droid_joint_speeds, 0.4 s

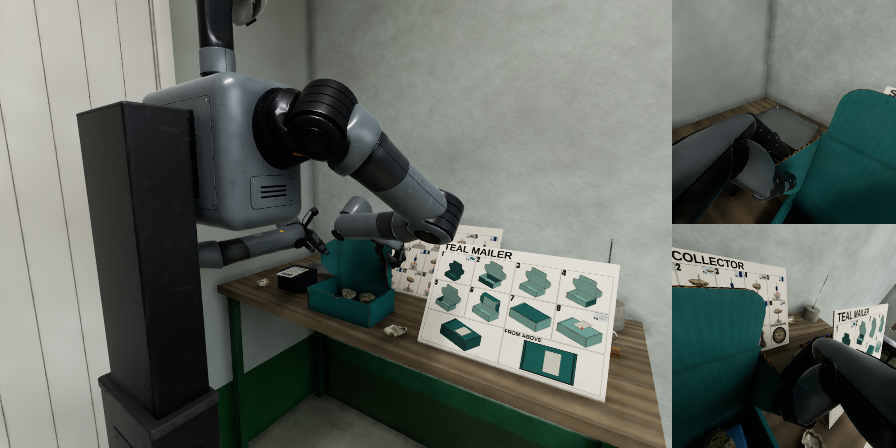R joints 46 32 -73 97 13 -92 136, 592 -57 186, 27 19 -94, 59 -81 0, 9, tips 16 33 123, 24 56 123, 6 61 125, -13 40 65. L joints -5 11 -19 105 -24 -50 100, 588 206 188, 57 -41 -71, -59 -81 0, 12, tips 16 -33 124, 25 -59 126, 6 -64 125, -13 -40 66. Torso joints 857. Base. Camera -345 -585 501, 77 61 -18, 62 -78 -1

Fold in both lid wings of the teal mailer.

[-0.03, 0.30, 0.02, 0.17, 0.02, 0.40, -0.35, 0.62, 0.003, -0.013, 0.002, 0.001, 0.030, 0.000, 0.000, 0.011, 0.000, 0.000, 0.000, 0.003, 0.05, 0.44, 0.07, 0.07, 0.77, 0.23, -0.43, 0.62, 0.000, 0.015, -0.002, 0.002, -0.019, -0.006, 0.000, -0.015, -0.003, 0.000, 0.000, 0.000, 0.000, 0.000, 0.000, 0.000]
